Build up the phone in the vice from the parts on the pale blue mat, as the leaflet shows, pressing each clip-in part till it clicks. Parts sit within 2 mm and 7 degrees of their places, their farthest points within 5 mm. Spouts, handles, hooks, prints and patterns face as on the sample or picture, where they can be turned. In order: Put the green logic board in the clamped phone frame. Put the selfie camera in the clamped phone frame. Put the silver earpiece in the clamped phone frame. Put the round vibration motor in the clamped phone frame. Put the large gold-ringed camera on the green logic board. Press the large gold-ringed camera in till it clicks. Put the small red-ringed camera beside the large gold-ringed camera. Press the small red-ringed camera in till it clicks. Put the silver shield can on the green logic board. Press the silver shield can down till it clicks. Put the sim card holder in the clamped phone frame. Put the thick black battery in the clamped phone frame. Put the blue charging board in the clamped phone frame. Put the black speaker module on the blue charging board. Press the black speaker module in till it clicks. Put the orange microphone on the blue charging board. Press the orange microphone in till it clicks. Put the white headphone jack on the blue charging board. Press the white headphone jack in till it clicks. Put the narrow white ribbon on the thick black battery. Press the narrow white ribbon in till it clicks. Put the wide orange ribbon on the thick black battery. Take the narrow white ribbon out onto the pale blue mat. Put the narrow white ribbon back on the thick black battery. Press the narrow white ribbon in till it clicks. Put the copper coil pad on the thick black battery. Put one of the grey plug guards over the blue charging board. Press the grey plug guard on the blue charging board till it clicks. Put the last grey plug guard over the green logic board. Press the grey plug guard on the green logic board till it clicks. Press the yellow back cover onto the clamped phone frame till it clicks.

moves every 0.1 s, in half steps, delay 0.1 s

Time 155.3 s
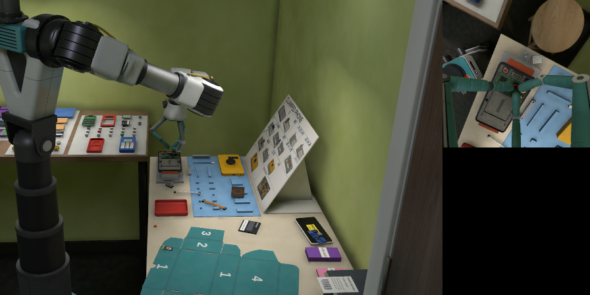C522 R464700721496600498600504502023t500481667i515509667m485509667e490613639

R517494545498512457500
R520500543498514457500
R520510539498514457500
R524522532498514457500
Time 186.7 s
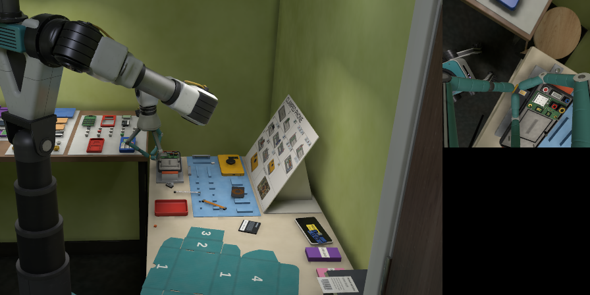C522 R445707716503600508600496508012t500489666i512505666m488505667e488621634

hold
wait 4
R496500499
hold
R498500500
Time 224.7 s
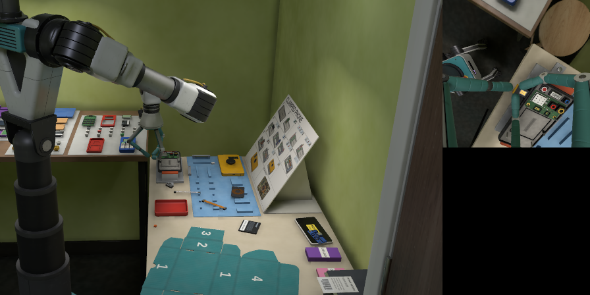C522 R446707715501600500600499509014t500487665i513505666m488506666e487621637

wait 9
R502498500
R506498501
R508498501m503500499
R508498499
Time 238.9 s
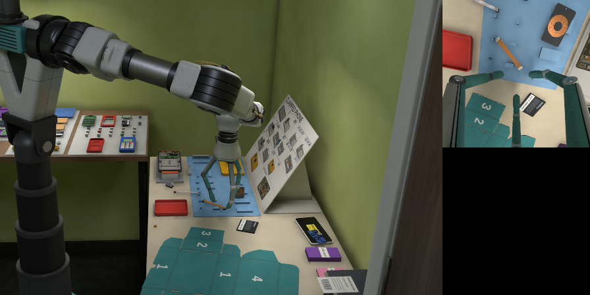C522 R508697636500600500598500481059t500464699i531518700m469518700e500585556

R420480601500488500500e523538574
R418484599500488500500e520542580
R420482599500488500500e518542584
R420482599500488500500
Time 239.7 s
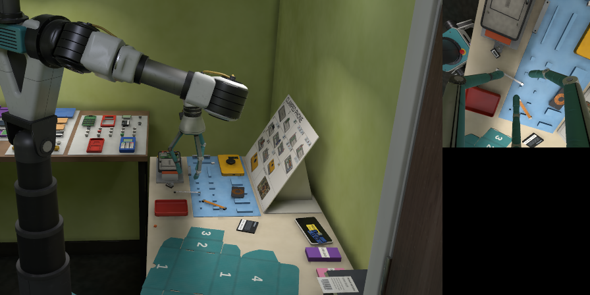C522 R481691672500600500600500496059t500464699i531518700m469518700e506600589

R420482599500488500500
R420480599500488500500
R423484598500488500500
R427490592502488498500
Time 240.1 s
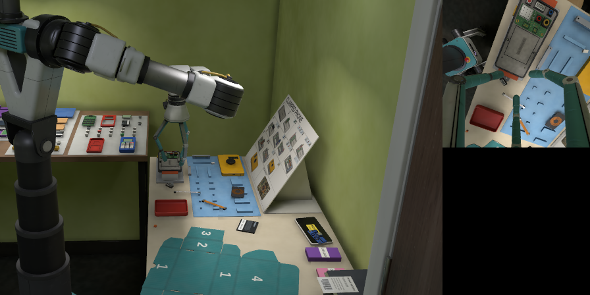C522 R467688691500600500600500504059t500464699i531518700m469518700e503606611

R438504578502490498500
R453518558502492500500
R471526534
R486526514
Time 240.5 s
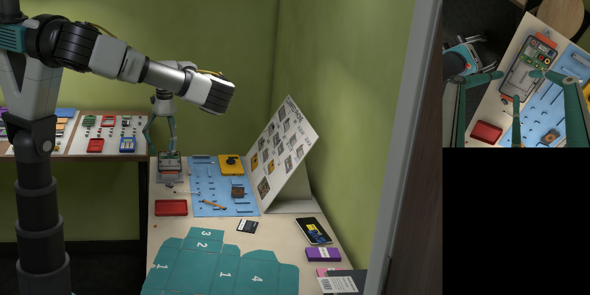C522 R458691702500600500600500509059t500464699i531518700m469518700e498609624

R493518503
hold
hold
hold
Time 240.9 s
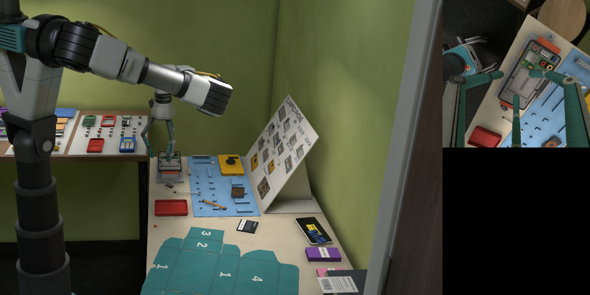C522 R458693703500600500600500509059t500464699i531518700m469518700e498610624

hold
R498488500t500494500i505503500m495503500
R501478496t500489500i509506500m491505500
R511468483500502498500
R524468463500504498500
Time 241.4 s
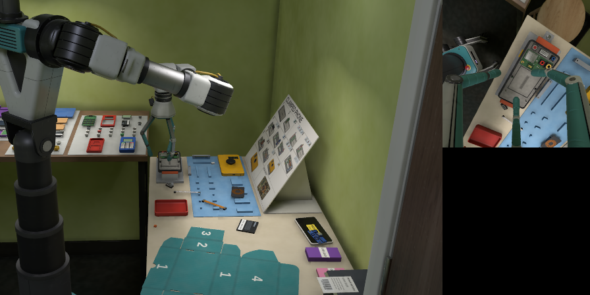C522 R458691702500600501600500509077t500454699i539523700m461522700e499609623

R541478439500508500500
R557492420500510500500
R569504407498512500500
R571508402498512500500
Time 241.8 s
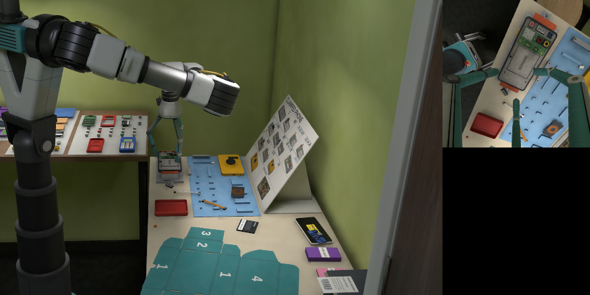C522 R468689689500600501600500503080t500453699i540524700m460523700e503605608

R572510400500512500500
R572510400500512500500
R574512400500512500500
R573512402500512500500
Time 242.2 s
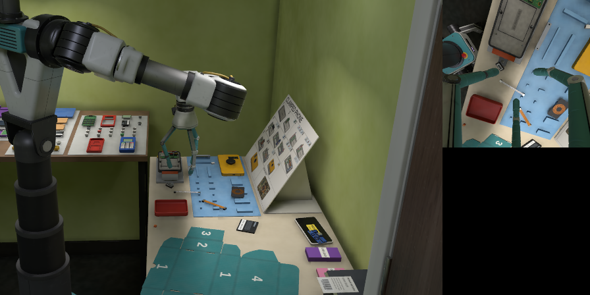C522 R482691671500600501600500496080t500453699i540524700m460523700e506600587

R572512400498512500500
R572512400498512500500
R572512400500512500500
R574510400500512500500
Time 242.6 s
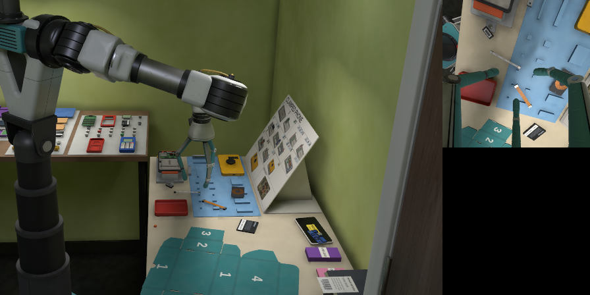C522 R495694653500600500599500488080t500453699i540524700m460523700e504593569

R574510400500512498500
R574510400500512500500
R574512400500512500500
R574512400500512500500
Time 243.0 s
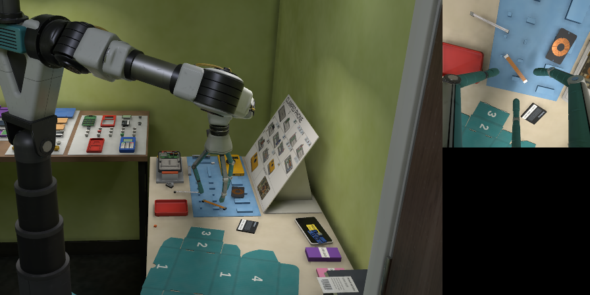C522 R509696635500600501598500481080t500453699i540524700m460523700e500584555

R569512403500512498500
R566514409500510498500
R554522423498510500500
R543528442498508500500
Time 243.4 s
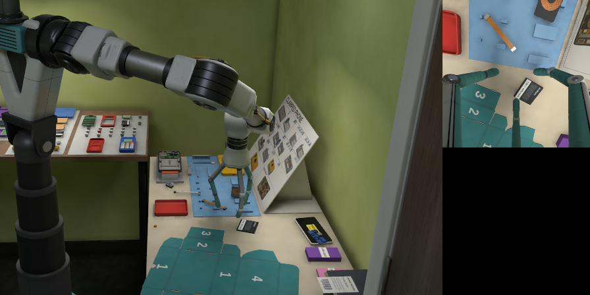C522 R521699618500600500597500474080t500453699i540524700m460523700e496578547

R525530465
R511526483
R499516494
hold
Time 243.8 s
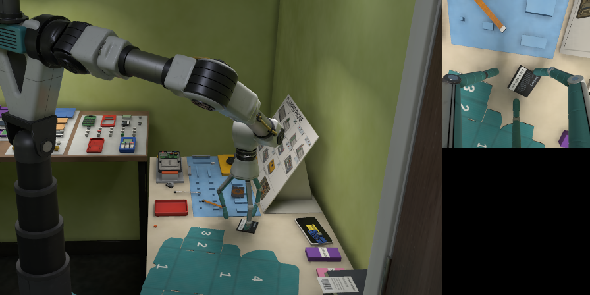C522 R525704614500600500596500472080t500453699i540524700m460523700e496579547

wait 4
R498496502
hold
R498496502
hold
hold
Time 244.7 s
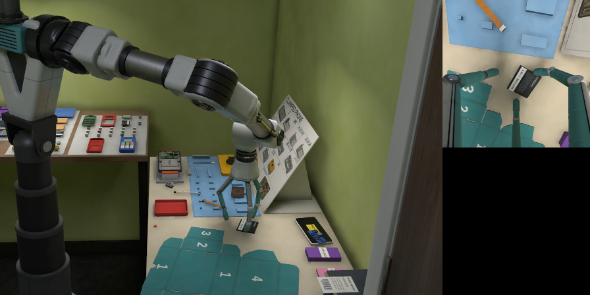C522 R525705614500600500596500472080t500453699i540524700m460523700e496579548

R494500501
R491502503
R489508504502498500500
R489512504
R491514503500498500500
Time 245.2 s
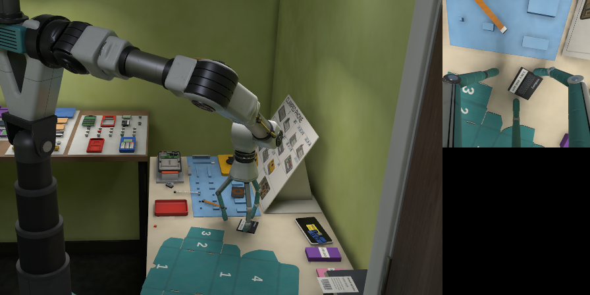C522 R524706615500600501596500473080t500453699i540524700m460523700e497580548

R494510501
hold
R496500499
Ri501500500
hold
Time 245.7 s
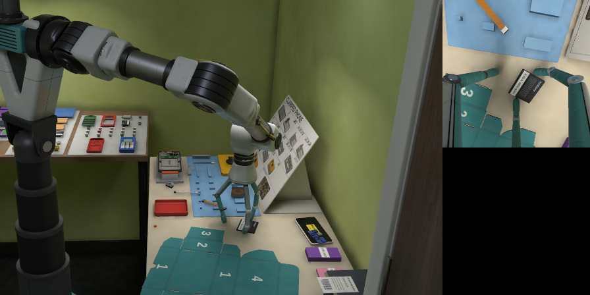C522 R524708615500600500596500473080t500453699i540524700m460523699e497580549

Rm499501500
Rt500503500i498498500m502499500
Rt500508500i493495500m507496500
Rt500502500i497498500m503498500
R496498501t500506499i491495499m509495499
Rt500509499i486493498m514492498
Rt500510498i485492497m515492497
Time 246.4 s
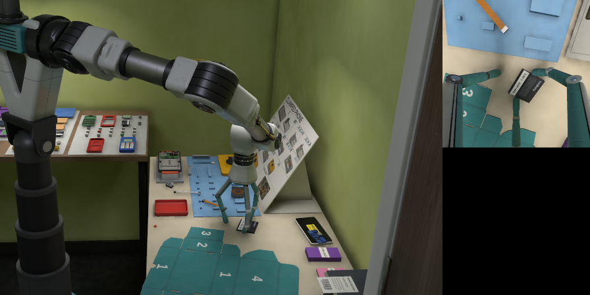C522 R524708615500600500596500473068t500461699i536520699m464520699e497580549

Rt500501500i491497499m509497499
Ri492499499m508499499
hold
hold
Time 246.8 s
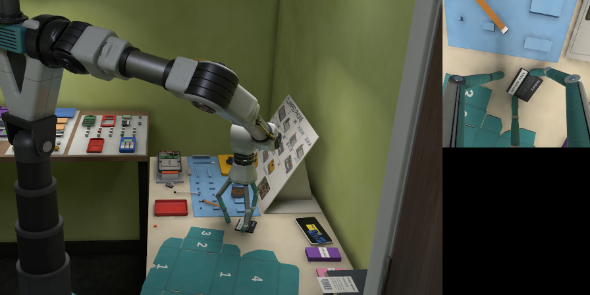C522 R524707615500600500596500473063t500465698i535517699m465517699e497580549

R496494499
R496490499
R496482499
R496478499t500506500i489496499m512496499
R498476500t500507499i487495498m513495498
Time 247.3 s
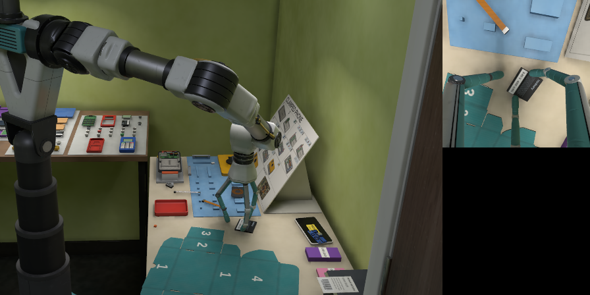C522 R524706615500600500596500473061t500465698i534517699m467517699e496579548

R498480500t500507499i485494498m515494498
Rt500494501i497503500m502503500
Ri496504501m503505501
Ri496504500
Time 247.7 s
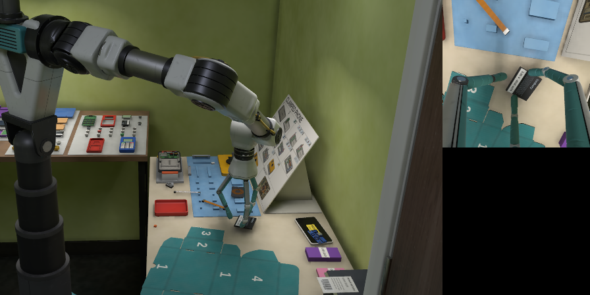C522 R524703615500600500596500473059t500467699i533517700m467516699e496578547

Ri496501500m504502500
Ri495500499
Rm505500499
Ri495499499m506499499
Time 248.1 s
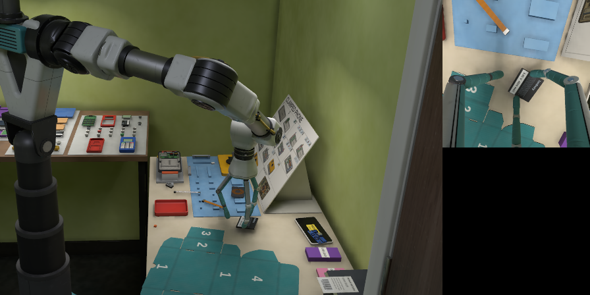C522 R524703615500600500596500473063t500464699i533520700m466520700e496578547

Ri494499499
Ri494498499m507498498
hold
Ri493498499m508497499
Ri492498499
hold
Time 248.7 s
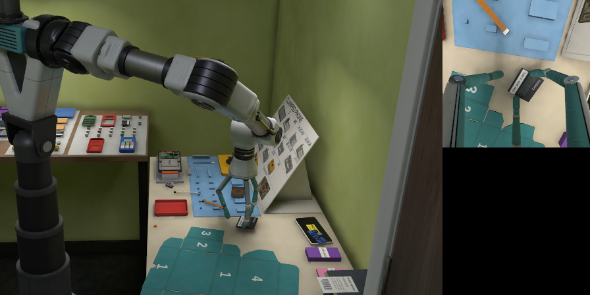C522 R524703615500600500596500473062t500464699i534519700m467519700e496578547

Ri491498498m509498498
hold
Ri490498498
Rm510498498
Ri489498498
Rm511498498
Ri488497498
Rm512498498
hold
Ri487497498m513497498
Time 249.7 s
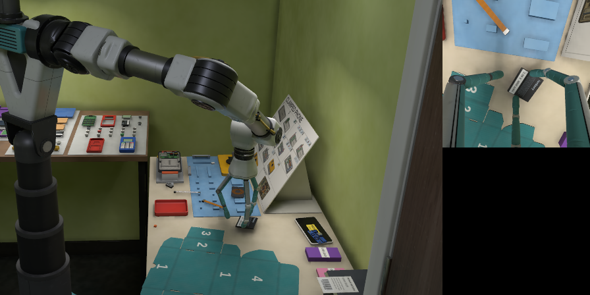C522 R524703615500600500596500473062t500464699i533518700m467518700e496578547

hold
Ri486497498
Rm514497498
Ri485498497
Rm515498498
Ri484498497
Rm516497498
hold
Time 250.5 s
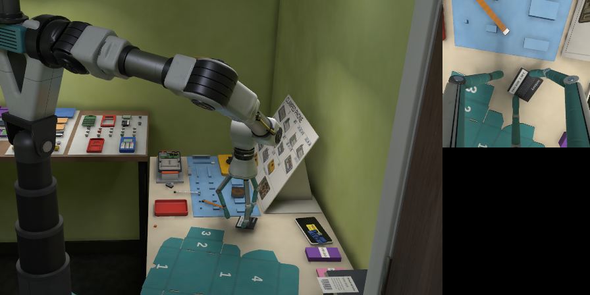C522 R524703615500600500596500473062t500464699i533518700m466518700e496578547

Ri484497497m517497497
Ri483497498m518497497
Ri483498497
Rm518497496
Ri482497497m519497496
hold
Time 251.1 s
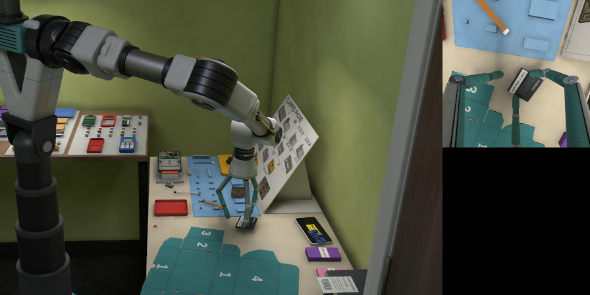C522 R524703615500600500596500473062t500464699i533518700m467518700e496578547

Ri481497496m520497496
hold
Ri480497496
Rm521497495
Ri479497496
hold
Ri478497495m522497495
hold
Ri477497495
Rm523497495
hold
Ri476497495m524497495
hold
Ri475496494
Rm525497494
Ri474496494
Rm526497494
hold
Ri491499498m509499498
R496494499t500505499i490496498m509496498
Rt500509498i486493497m513494497
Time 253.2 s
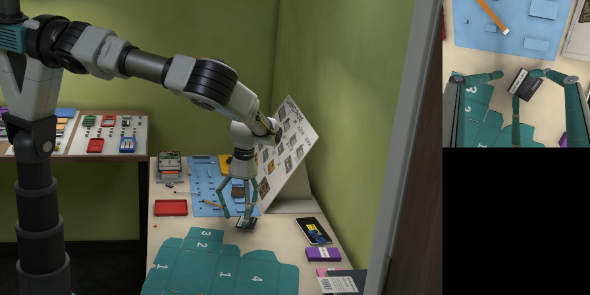C522 R524703615500600500596500473061t500465699i533518700m467518699e496578547

R498494500t500510498i484492496m516492496
Rm517494497
hold
Rt500493503i495503501m506503501
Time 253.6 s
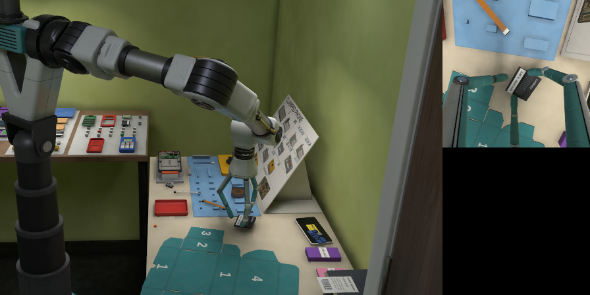C522 R524703615500600500596500473052t500475697i533513699m467514699e496578547

Ri494504501
Ri493504500m507503500
Rt500498500i492502499m508501499
Ri491501499m509500499
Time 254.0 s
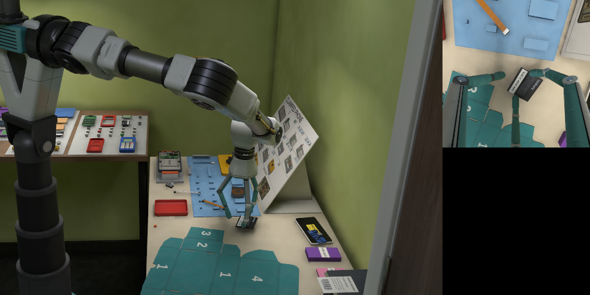C522 R524703615500600500596500473059t500467700i533518700m467518700e496578547

Ri490499499m510499499
Ri489498498m511499498
Ri488497498m512498498
R496492501i487497498m513498498
R493484503i486496497m514497497
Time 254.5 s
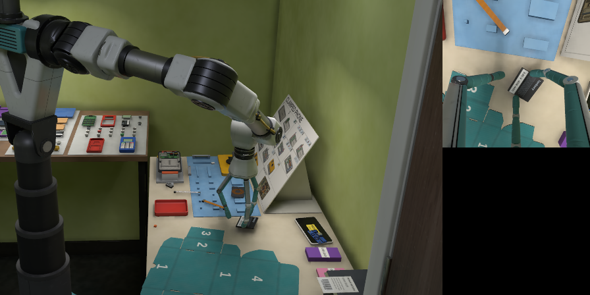C522 R524703615500600500596500473060t500467700i533519701m467518701e496578547

R486478514500498498500i485496497
R473474530500496500500i484496497m515497497
R458476552500494500500i483496497m516497497
R445478573500492500500i482496496m517496496
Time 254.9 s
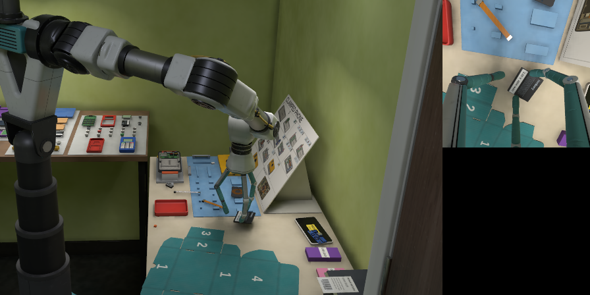C522 R520699620500600500597500475060t500467700i533518700m467518700e496578548

R435482585500490500500m518496496
R427482592500490500500i480495496m519496496e521536548
R425484596500488500500i480495496m520496496e524536558
R423482598500488500500i479495495m521496495
